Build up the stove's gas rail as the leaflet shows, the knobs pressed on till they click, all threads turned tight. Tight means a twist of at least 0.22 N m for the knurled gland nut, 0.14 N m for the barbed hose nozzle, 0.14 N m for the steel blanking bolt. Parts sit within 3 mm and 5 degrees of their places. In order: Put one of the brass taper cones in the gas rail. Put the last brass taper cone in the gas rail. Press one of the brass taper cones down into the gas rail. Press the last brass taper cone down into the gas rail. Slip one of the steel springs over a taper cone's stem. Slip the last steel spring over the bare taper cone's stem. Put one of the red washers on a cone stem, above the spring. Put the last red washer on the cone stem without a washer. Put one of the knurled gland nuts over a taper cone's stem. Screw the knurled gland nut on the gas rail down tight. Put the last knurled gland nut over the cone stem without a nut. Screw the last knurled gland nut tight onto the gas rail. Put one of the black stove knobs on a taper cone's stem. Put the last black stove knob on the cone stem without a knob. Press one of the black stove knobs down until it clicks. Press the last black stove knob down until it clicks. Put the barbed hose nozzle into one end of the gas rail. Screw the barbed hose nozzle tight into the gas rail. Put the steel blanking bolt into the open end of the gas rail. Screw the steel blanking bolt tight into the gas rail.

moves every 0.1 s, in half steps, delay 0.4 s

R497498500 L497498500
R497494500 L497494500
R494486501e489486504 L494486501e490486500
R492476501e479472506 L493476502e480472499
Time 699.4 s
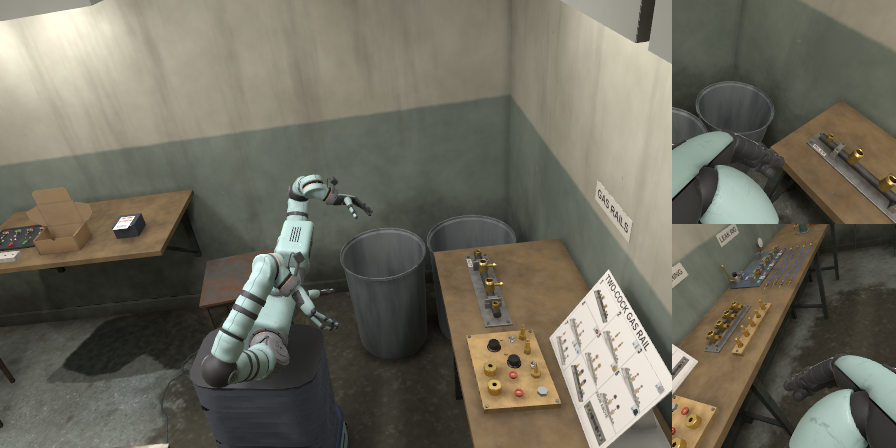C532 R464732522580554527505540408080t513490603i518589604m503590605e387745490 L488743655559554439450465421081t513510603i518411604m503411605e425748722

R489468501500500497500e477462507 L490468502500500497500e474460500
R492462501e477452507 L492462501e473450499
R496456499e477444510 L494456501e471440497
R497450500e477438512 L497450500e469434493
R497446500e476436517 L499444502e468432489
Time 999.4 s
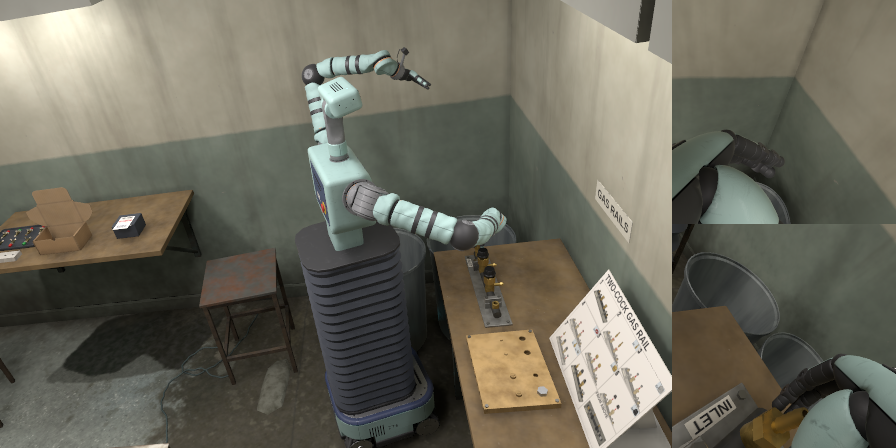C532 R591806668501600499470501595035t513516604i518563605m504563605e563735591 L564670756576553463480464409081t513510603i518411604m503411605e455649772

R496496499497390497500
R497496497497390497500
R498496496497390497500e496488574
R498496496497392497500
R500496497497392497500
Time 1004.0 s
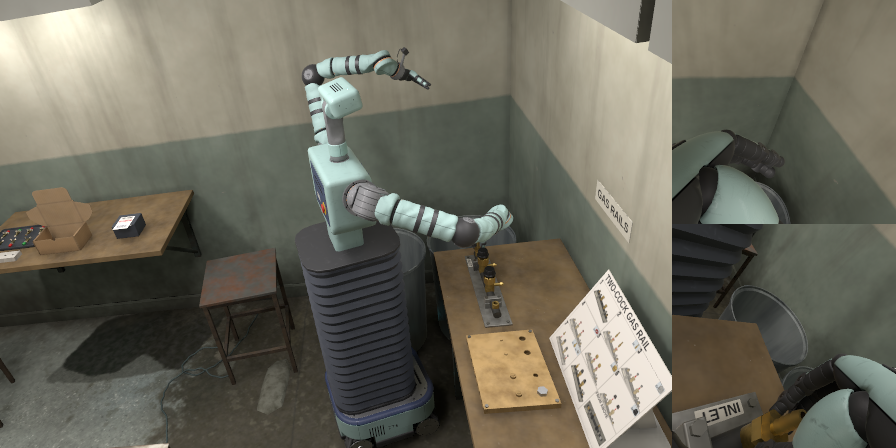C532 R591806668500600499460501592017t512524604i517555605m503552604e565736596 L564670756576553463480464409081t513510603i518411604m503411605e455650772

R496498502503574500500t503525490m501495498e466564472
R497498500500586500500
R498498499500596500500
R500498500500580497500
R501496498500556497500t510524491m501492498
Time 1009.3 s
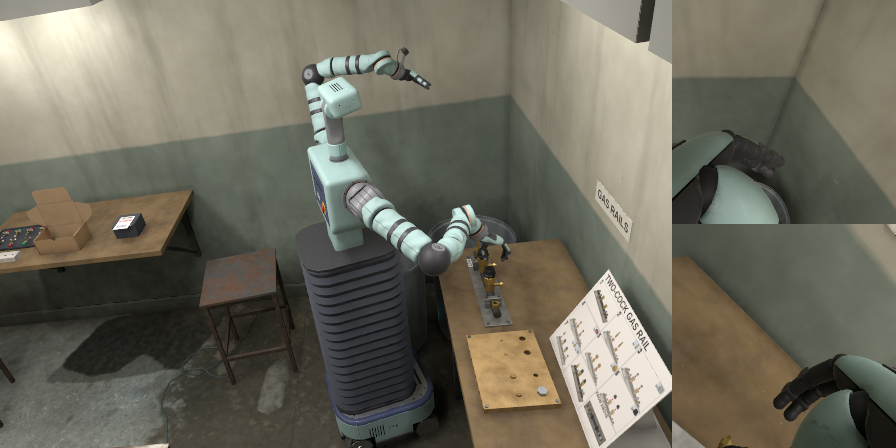C532 R594781615500600500599500488040t512513605i518566605m504566605e534725553 L564671756576553463480464409081t513510603i518411604m503411605e455649772

R503504392499512502500
R503506394499510502500
R503508394500510500500
R505510393498512499500
R503512394498512499500
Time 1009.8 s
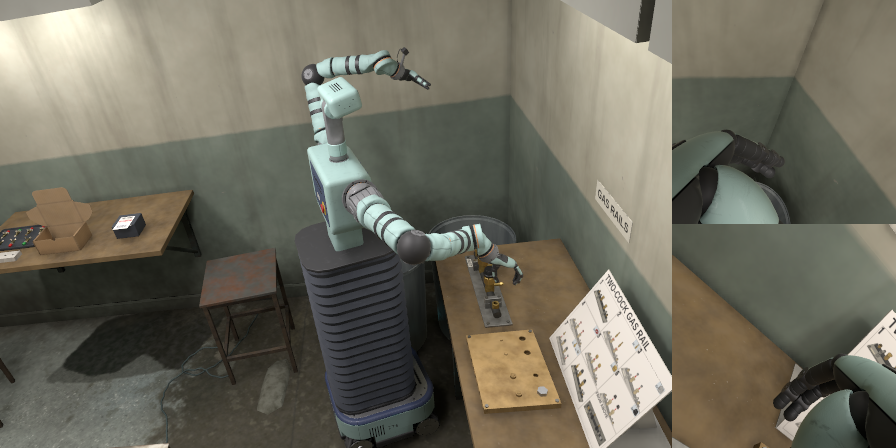C532 R596782585500600500598500478040t512513605i518566605m504566605e521707546 L564670756576553463480464409081t513510603i518411604m503411605e455649772

R503514394500510500500
R503516394500512500500
R504518397498512499500
R504524397498512499500
R502528399498512499500
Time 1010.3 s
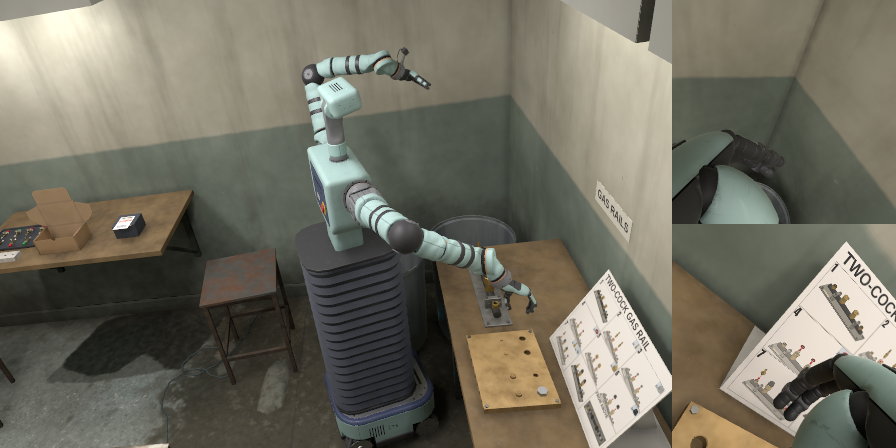C532 R597785555500600500595500468040t512513605i518566605m504566605e517698546 L564670756576553463480464409081t513510603i518411604m503411605e455649772

R503534402497512500500
R504542406499514502500
R505548421500514500500
R503550443498510499500
R500546469497508500500
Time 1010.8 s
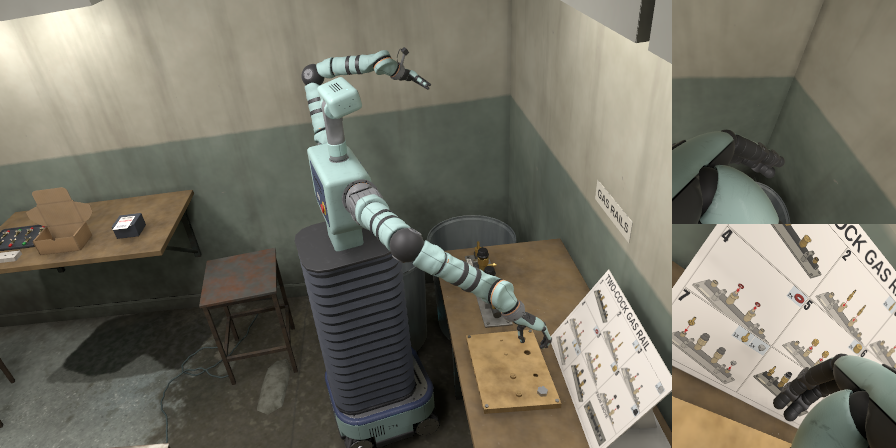C532 R599792526500600501591500458040t512513605i518566605m504566605e518706545 L564670756576553463480464409081t513510603i518411604m503411605e455649772

R499534489
R500516500
hold
R497498503
hold
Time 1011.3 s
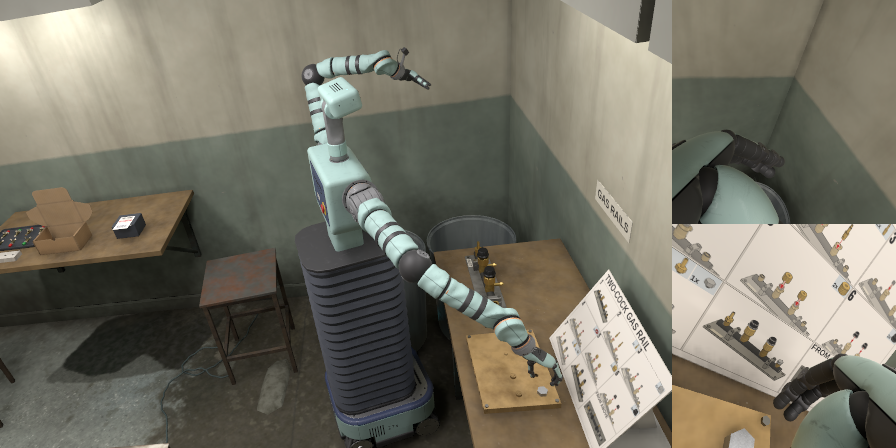C532 R600805507500600500586500449040t512513605i518566605m504566605e522726547 L564670756576553463480464409081t513510603i518411604m503411605e455649772

R499500502
R500510503
R499520504501502498500
R499524502
R499528504
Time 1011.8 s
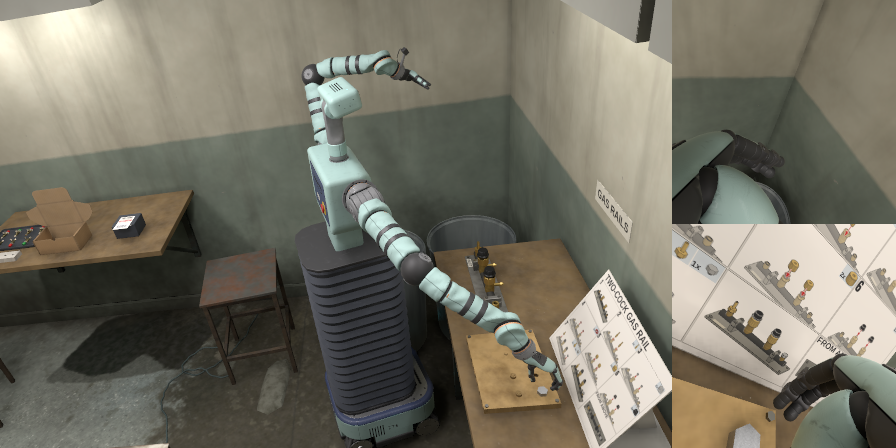C532 R600808506500600500586500448040t512513605i518566605m504566605e523728548 L564670756576553463480464409081t513510603i518411604m503411605e455649772

R499524502
R499516502
R499508502
hold
hold
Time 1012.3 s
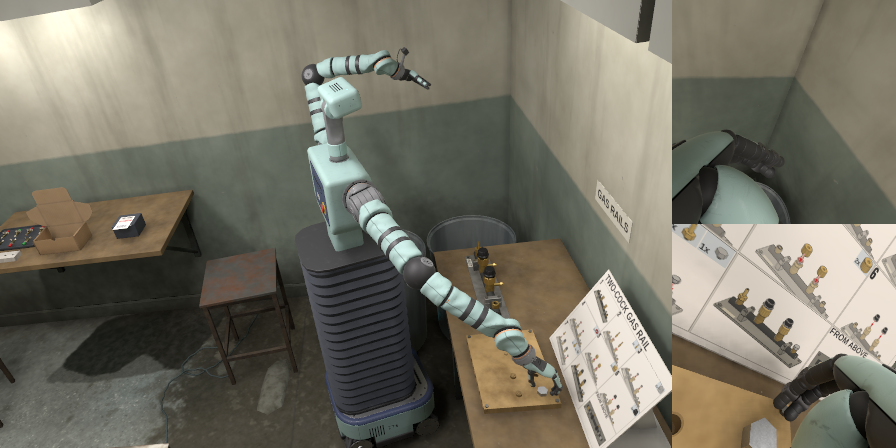C532 R600814507500600501585500448040t512513605i518566605m504566605e525734550 L564670756576553463480464409081t513510603i518411604m503411605e455649772

hold
Rt500503500i500497500m500497500
Rt500505500i500495500m500495500
Ri500495500
Rt500505500i500495500m500495500
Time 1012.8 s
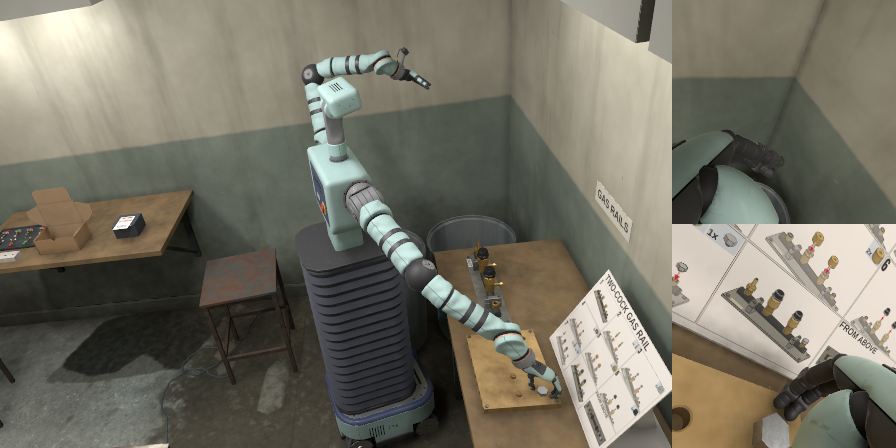C532 R600817506500600500585500447040t512513605i518566605m504566605e526737552 L564670756576553463480464409081t513510603i518411604m503411605e455649772

Rt500505500i500495500m500495500
Rt500505500i500495500m500495500
Rt500506500i500495500m500495500
Rt500506500i500495500m500495500
Rt500507500i500499500m500499500
R499498502t500507500
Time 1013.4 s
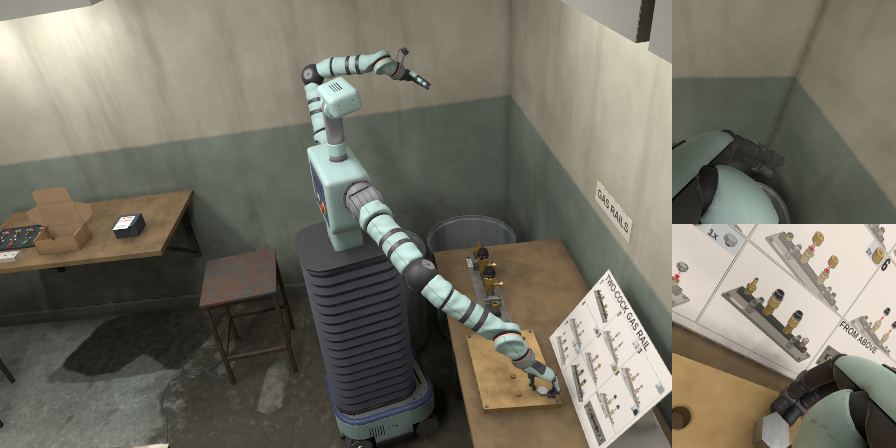C532 R600817507500600500585500447030t512516605i518559605m504559605e526737552 L564670756576553463480464409081t513510603i518411604m503411605e455649772

Rt500504499i500498499m500498499
Rt501511497i499492498m500495498
Rt502518494i499487496m500492497
Rt502523492i499484495m500491497
R499496502
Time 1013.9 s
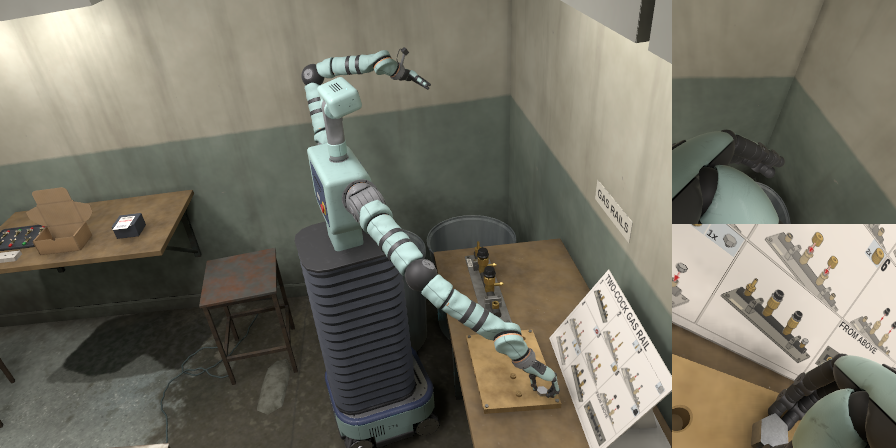C532 R600817507500600500585500447023t512520605i518556606m504556606e526737552 L564670756576553463480464409081t513510603i518411604m503411605e455649772

R499486502
R499472502
R498460506500498500500e493454484
R496450515500496500500e488442480
R492446535500486500500
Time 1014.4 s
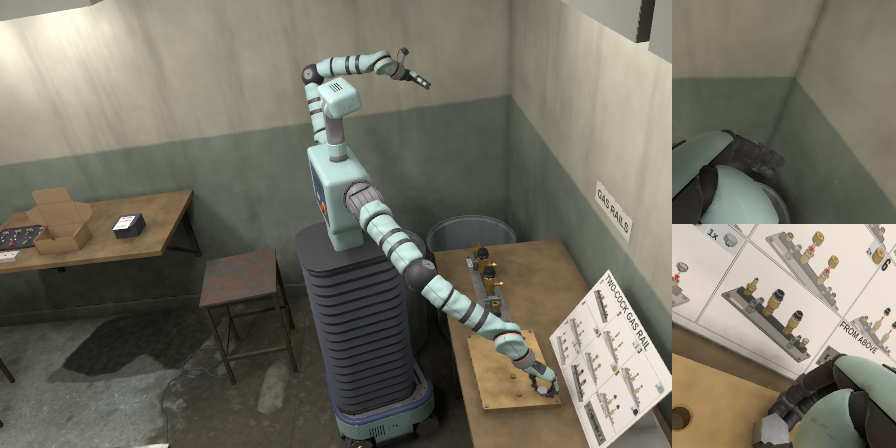C532 R600817507500600500585500447019t512522605i517554605m503554605e526737552 L564670756576553463480464409081t513510603i518411604m503411605e455649772

R492446558500474500500
R489452576500466500500
R488460588500464500500
R487468595502464501500
R487474598502464501500
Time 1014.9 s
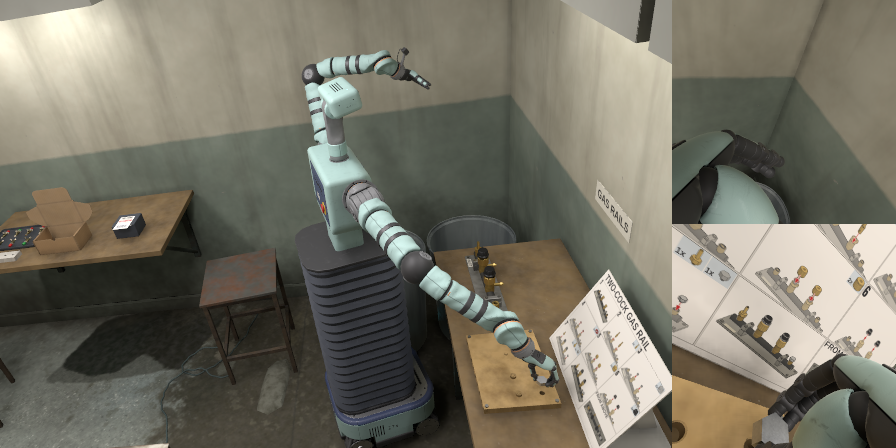C532 R600807510500600500588500452019t512522605i518554605m503554605e522724547 L564670756576553463480464409081t513510603i518411604m503411605e455649772

R488478601502464501500
R486482602503464500500
R485486604501464498500
R485486604500464500500
R485490604502464501500
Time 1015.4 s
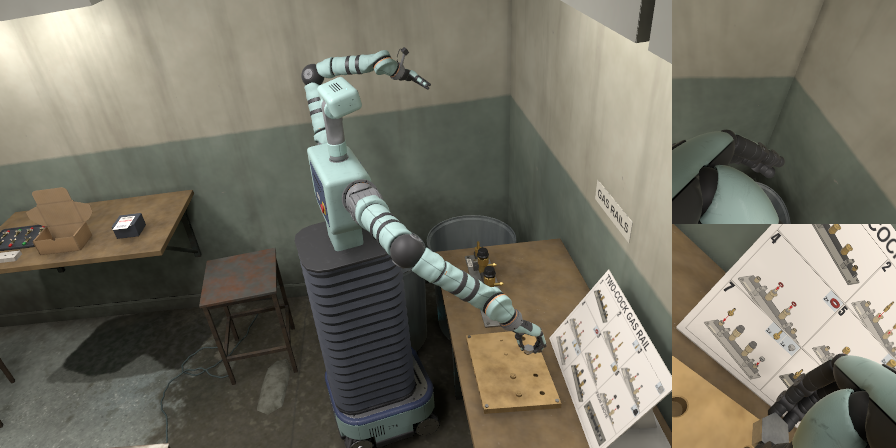C532 R597798532500600499598500482019t512522604i518554605m503554605e517708544 L564670756576553463480464409081t513510603i518411604m503411605e455649772

R486492602503464500500
R489494599501464498500
R489498596500464500500
R488502591500464500500
R487504582500464500500
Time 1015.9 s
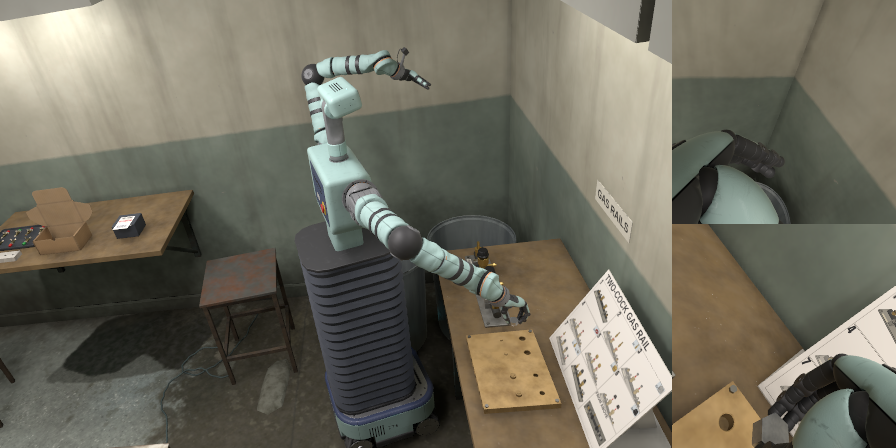C532 R593795559500600500599500515019t512522604i518554605m503554605e517702545 L564670756576553463480464409081t513510603i518411604m503411605e455649772

R489506574502466501500
R491510562503468500500
R493512541501474498500
R497510523500480500500
R498506509499470502500
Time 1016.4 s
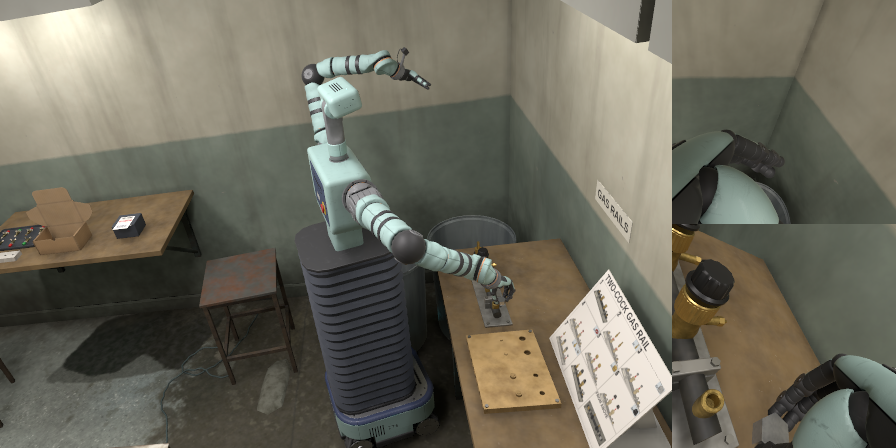C532 R590796584500600499588500548019t512522604i518554605m503554605e519707545 L564670756576553463480464409081t513510603i518411604m503411605e455649772

R497500503499452502500
R497496500500426500500
R499494502503406500500
R497494503503398500500
R497496503501396498500
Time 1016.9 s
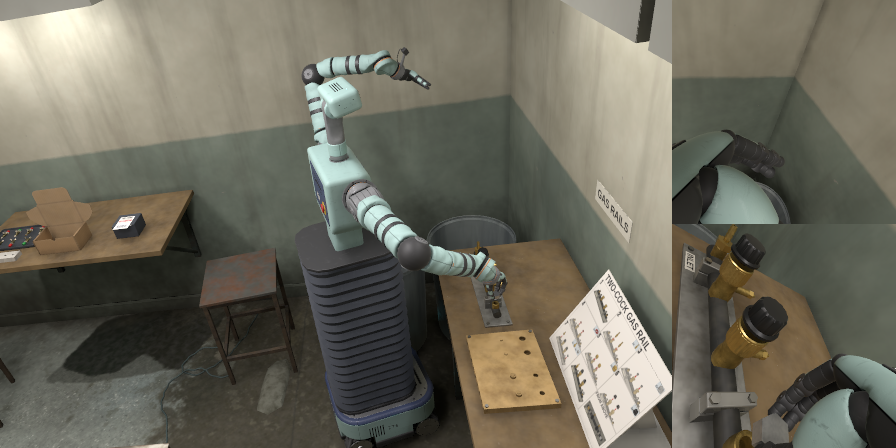C532 R589799593499600500572501569019t512522604i518554605m503554605e522714546 L564670756576553463480464409081t513510603i518411604m503411605e455649772

R499496502500394500500
R499496502497394500500
R497496500497396500500
R497496500497396500500
R498496499497394500500
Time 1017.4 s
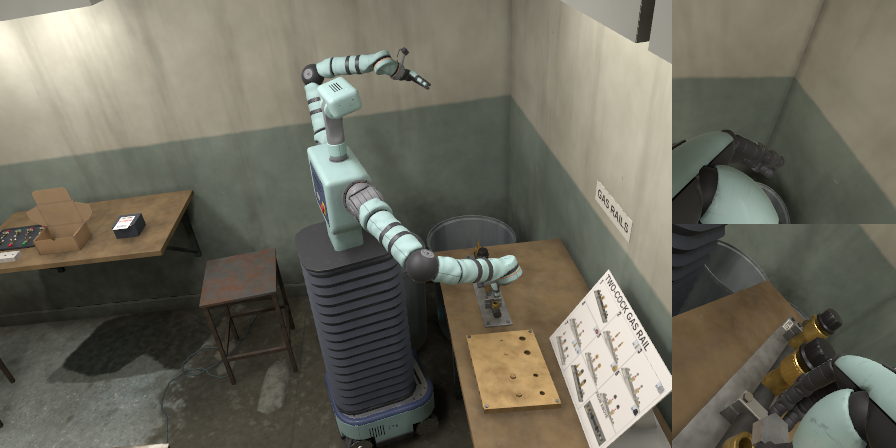C532 R588799593500600501495499600019t512522604i518554605m503554605e528728550 L564670756576553463480464409081t513510603i518411604m503411605e455649772

R498494499497394500500
R498496499497396497500
R498496499497396497500
R498496499496394499500e522488518
R498496499496394499500e516478508
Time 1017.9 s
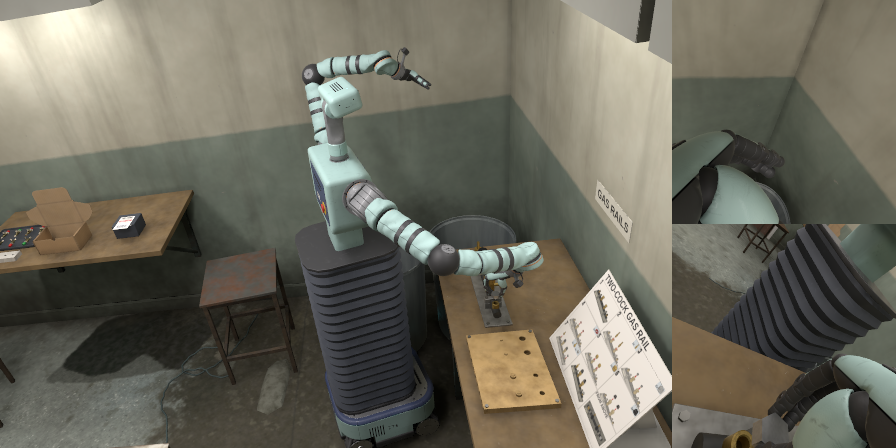C532 R588799593499600501413499550019t512522604i518554605m503554605e545735564 L564670756576553463480464409081t513510603i518411604m503411605e455649772

R498496499498396499500
R498496499500400500500e493496489
R498496499500420500500
R499496502500442500500
R499496502500468500500
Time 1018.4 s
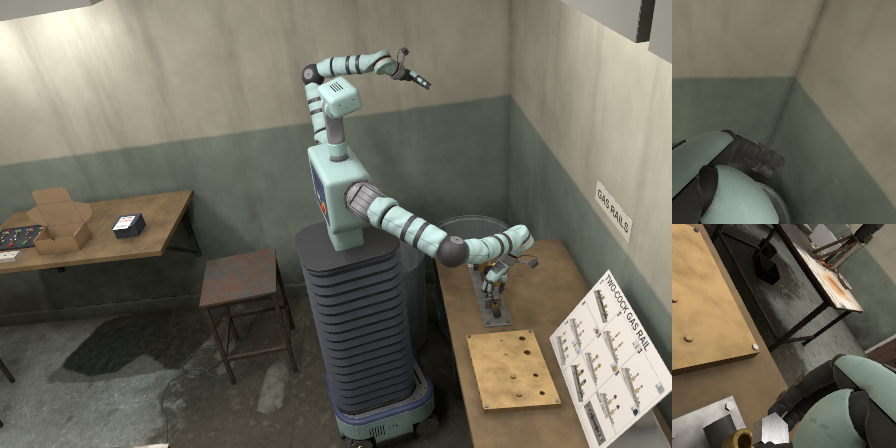C532 R588799593500600500411500453019t512522604i518554605m503554605e551733569 L564670756576553463480464409081t513510603i518411604m503411605e455649772

hold
R498498499t501521493
hold
R497498500
R497504500
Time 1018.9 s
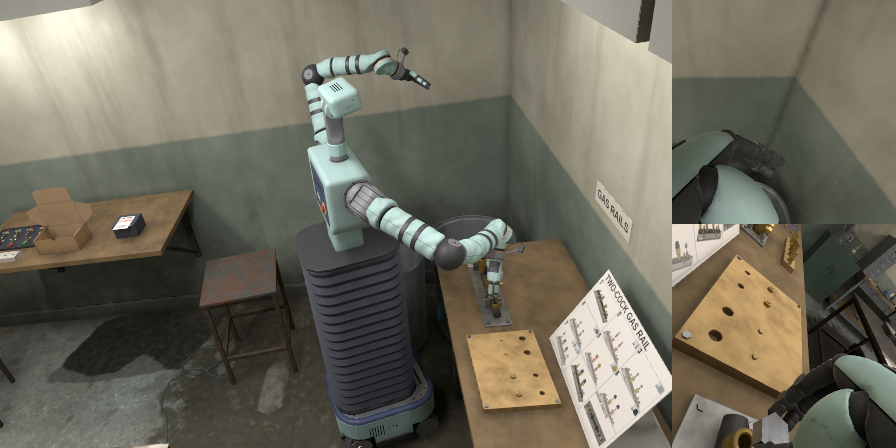C532 R589799593500600500459500409019t512522604i518554605m503554605e548734567 L564670756576553463480464409081t513510603i518411604m503411605e455650772

R497512497
R497516497
R497516500
R499512502
R497508500
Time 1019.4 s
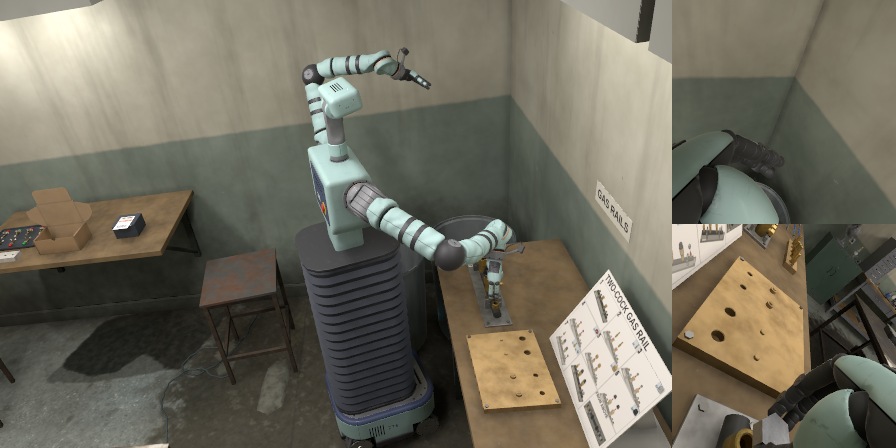C532 R589800593500600500459500409019t511522604i518554605m503555605e548734567 L564670756576553463480464409081t513510603i518411604m503411605e455650772

R497506500
R497504500
R497500500t504519494i499487495
Rt504521493i499485495
hold
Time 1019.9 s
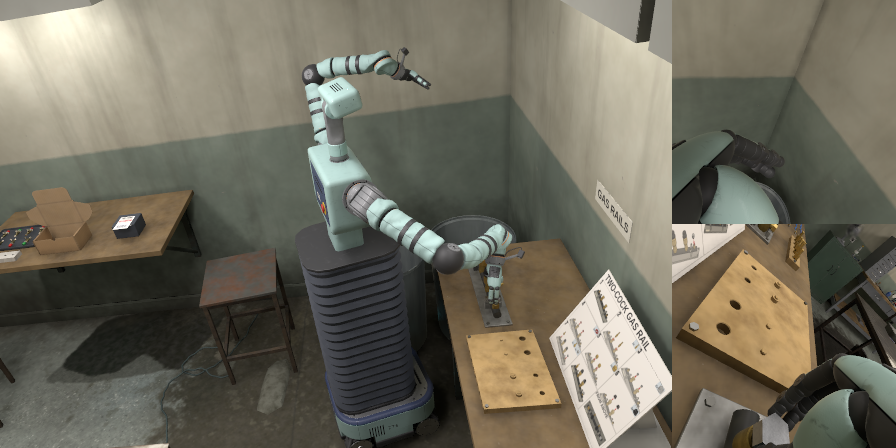C532 R589804593500600500459500409019t511522604i518554605m503554605e547738568 L564670756576553463480464409081t513510603i518411604m503411605e455650772

hold
R497500500498524499500
R497500500498552499500
R497500500500578500500
R497500500501598498500
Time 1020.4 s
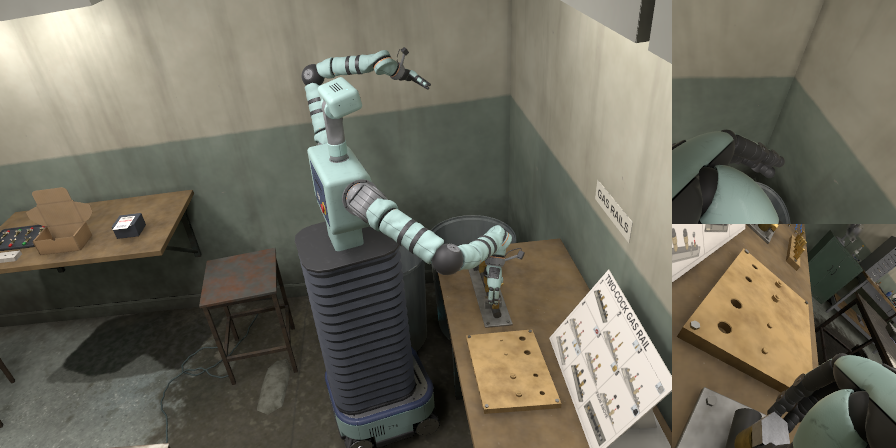C532 R589805593500600500459500409019t511522604i518553605m503553605e547739568 L564670756576553463480464409081t513510603i518411604m503411605e455650772

R497500500500608500500
R497500500500610500500
R497500500500610500500
R497500500501610498500
R497500500501610498500t505522493
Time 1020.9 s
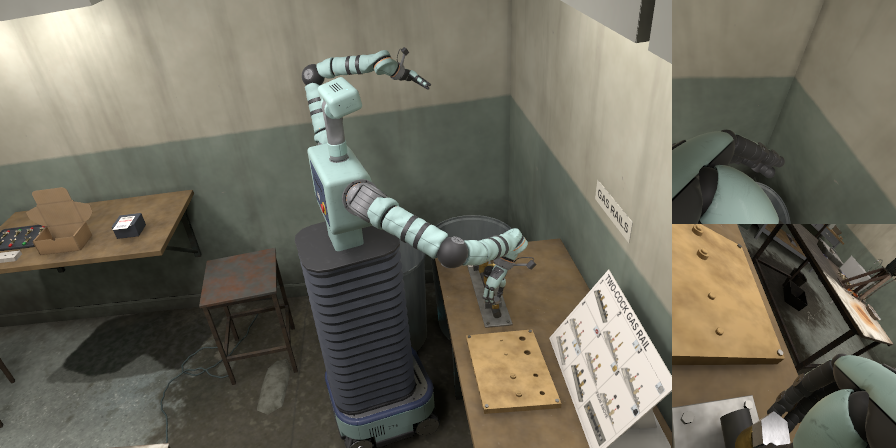C532 R588805593500600499412500452018t511522604i518553605m503553605e551735571 L564671756576553463480464409081t513510603i518411604m503411605e455650772

R497500500500610500500
R497500500500610500500
R497500500500610500500
R498500499501610498500
R498498499501610498500
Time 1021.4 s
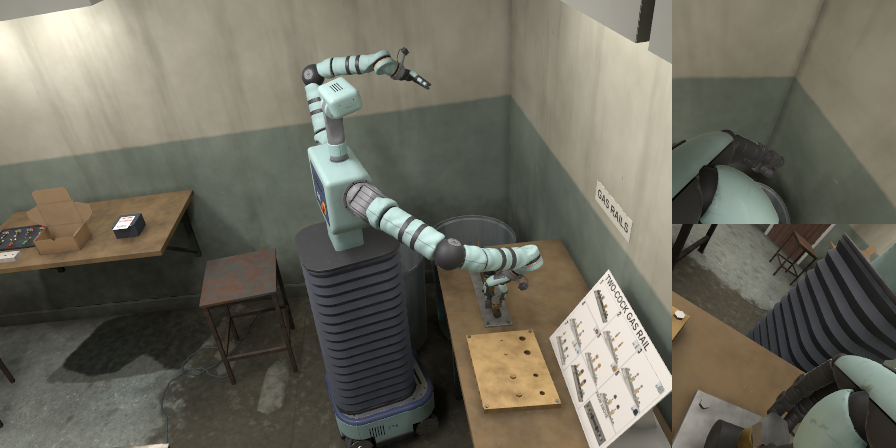C532 R588805593500600499414500551018t511522604i518553605m503553605e548733566 L564670756576553463480464409081t513510603i518411604m503411605e455650772

R498498499501610498500
R498500499501608498500t506522493i499485494e452450467
R497500500503590500500
R498500499502574501500
R498500499499568502500
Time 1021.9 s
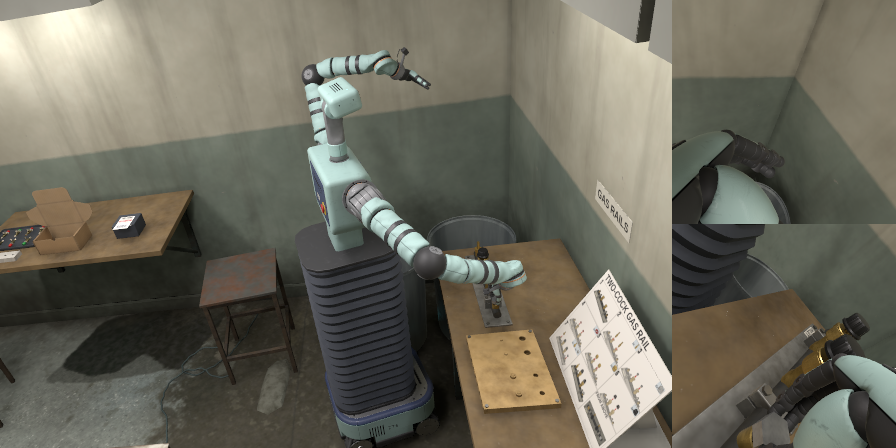C532 R589805593500600499500501600018t511522604i518553605m503553605e533728552 L564670756576553463480464409081t513510603i518411604m503411605e455650772

R497500497498558499500
R494500501501544498500
R495500503503536500500
R496500502502536501500
R497498500500538500500
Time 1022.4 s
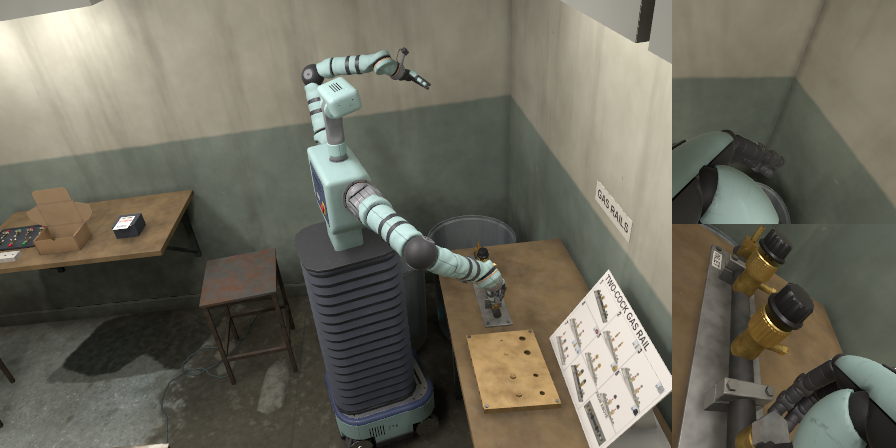C532 R589805593499600499570501572018t512523604i518554605m503553605e527715548 L564670756576553463480464409081t513510603i518411604m503411605e455649772

R496498502501538498500
R496500502500556500500e469552493
R497500503500586500500
R497498500501604498500
R497498500500610497500
